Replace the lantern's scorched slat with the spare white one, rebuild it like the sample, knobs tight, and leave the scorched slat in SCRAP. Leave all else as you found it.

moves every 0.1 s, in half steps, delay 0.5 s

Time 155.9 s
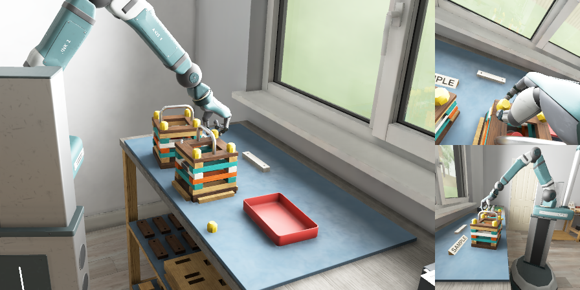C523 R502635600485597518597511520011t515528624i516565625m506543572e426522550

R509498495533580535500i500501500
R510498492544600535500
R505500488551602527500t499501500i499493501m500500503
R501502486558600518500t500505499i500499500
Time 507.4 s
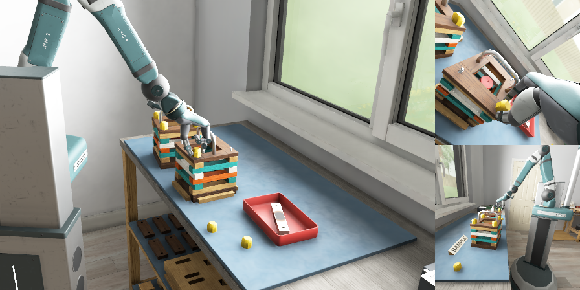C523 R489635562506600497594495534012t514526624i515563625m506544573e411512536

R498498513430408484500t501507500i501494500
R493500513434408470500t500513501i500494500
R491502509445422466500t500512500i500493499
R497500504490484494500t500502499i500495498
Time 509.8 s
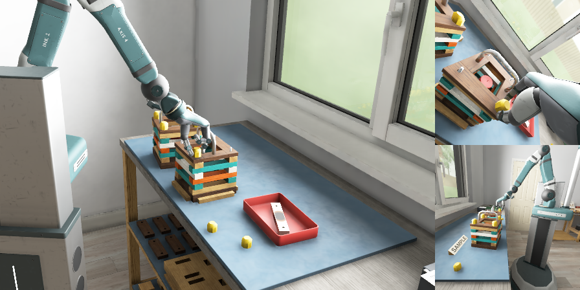C523 R489635562506600497594495535012t513527624i515563625m506544572e411512536

R498498513432408485500t502504499i500493499
R492500511434408472500t501503500i500494500
R490502508445422466500i500494500
R497502504489484492500i500499500
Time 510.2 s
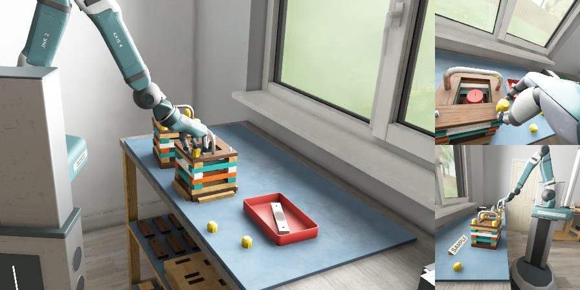C523 R489635562507595529599496489015t513524625i515566626m506544573e412512535

R505500497536552524500t501509498i501492498m500500499
R509500491560586531500t502517496i503484495m500500497
R505500488567592523500t501515496i502486495m500500498
R499500487572592511500t501504499i500497499m500500501
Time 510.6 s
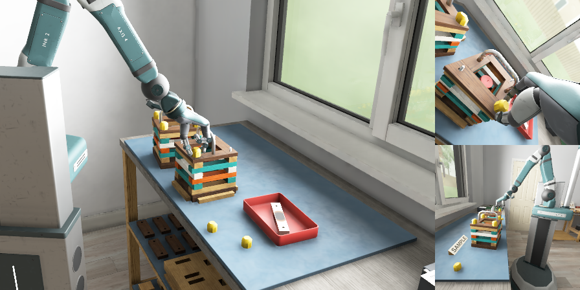C523 R489635562515598485584496553015t515524625i515565625m507544574e411512536

R498502488566578500500t502497501i499504501
R501498497512516498500t503494501i500506501
R503496505457450501500t502495500i500506500
R501496511431416495500i500504500
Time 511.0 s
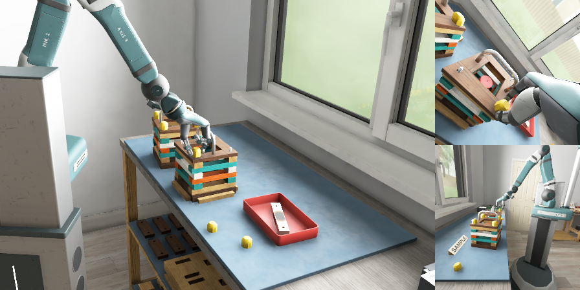C523 R489635562506600497594495534012t514526624i516562625m507544573e411512536

R498498513430408484500t500501500i500504500
R492500511434408472500t500502500i500502500
R490504510441416464500t500503500
R492502507463448475500
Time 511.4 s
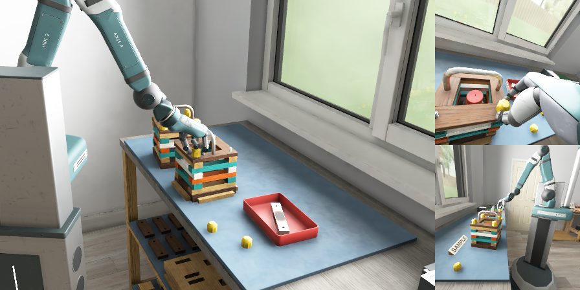C523 R489635562508595530599495488016t514523625i515565626m507544574e412512535

hold
R499500503499496498500
hold
R500500500500500500500
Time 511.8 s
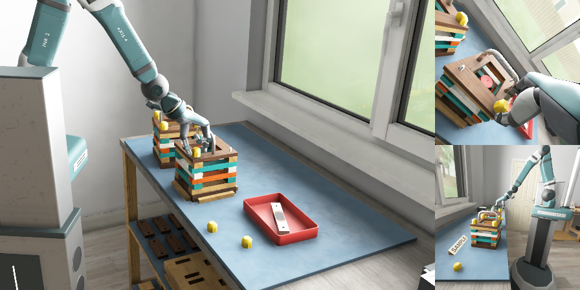C523 R489635562515598485584495553020t515522625i515570626m507544574e411512536

R500500500t500506500i500494500
R498500501t500503499i500497499
R496500502505506504500t501509498i501491498m500500498
R504500498527536520500t502515496i502487496m500500497
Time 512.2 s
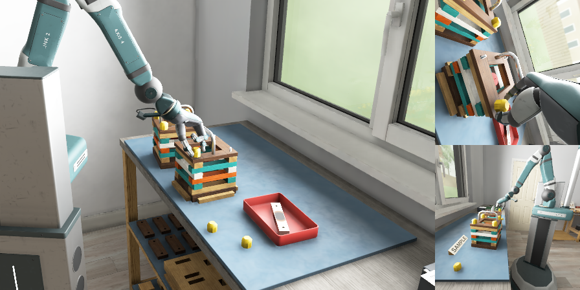C523 R489635562531592475569496572019t515523625i515570626m507544574e410512537

R508498493548570533500t502520494i502483494m500500497
R509498491561588533500m500500497
R505498488567592523500t502515496i502487496
R501498486571592509500t501504499i501496499m500500501
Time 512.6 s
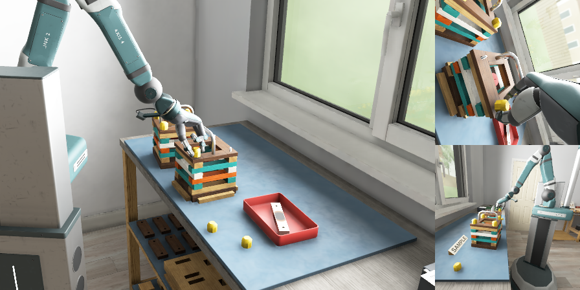C523 R489635562531592475569496572015t515525625i515567625m507544574e410512537

R499500485566578500500t501498500i501501500
R500498496513516499500t501497500i500502500
R503496505457450501500
R501494511431416495500
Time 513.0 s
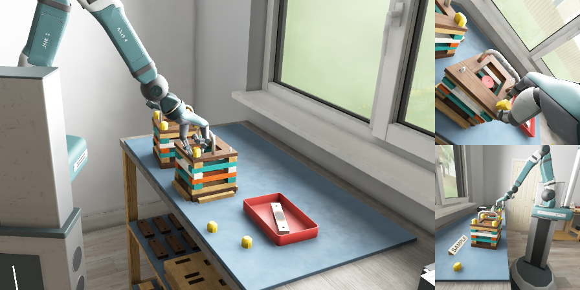C523 R489635562506600497594496535011t514528624i516563624m507544571e411512536

R498496513430408484500t500499501i499498501m499499503
R492500511434408470500t500503500i499500500
R491502509445422466500t501512498i500492498m500500499
R497502504490484494500t502521495i502483495m500500497
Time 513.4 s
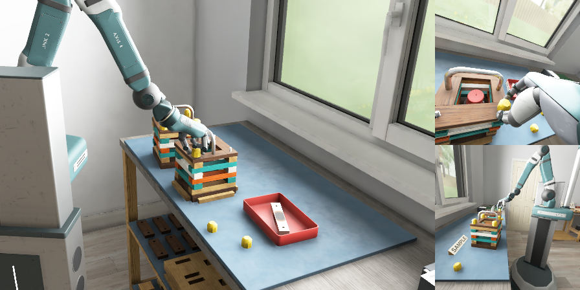C523 R489635562508595530599495489014t514526624i516566625m507544571e412512535

R505500497536552524500t502521494i503481494
R510498492560584531500m500500497
R505500488568592524500t502515496i502486496
R500500488572592511500t501505499i500496499m501500500
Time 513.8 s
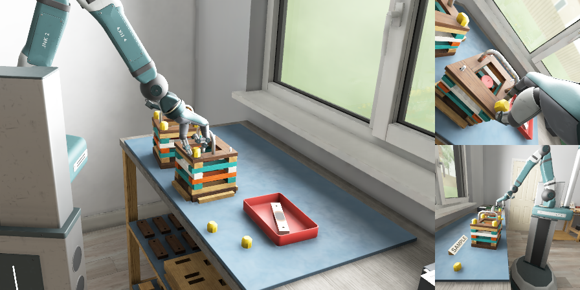C523 R489635562516598485584495554015t515524624i516566625m506543574e410511536

R498500488564578501500t501498500i499502500m500500502
R500498496513516499500t502497500i500503500
R503496505457450501500i500502500
R501496511433416494500
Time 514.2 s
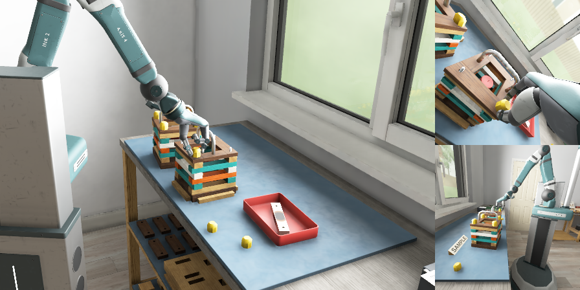C523 R489635562506600497594495535011t514528624i516563625m506543571e411512536

R498498513430408484500i500497500m500500503
R492500511434408470500
R491502509445422466500i500496500
R497502504489484492500t501503500i500498500
